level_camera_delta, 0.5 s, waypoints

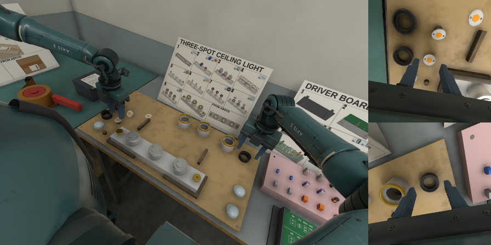R 296 465 362, 0 100 -1, 79 0 -61, 57. L -202 461 492, 0 100 0, 84 0 -54, 42. Base. Camera 512, 9 70 71, 99 -13 0

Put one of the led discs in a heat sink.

R500499500500500500500 L500529500 B500500500
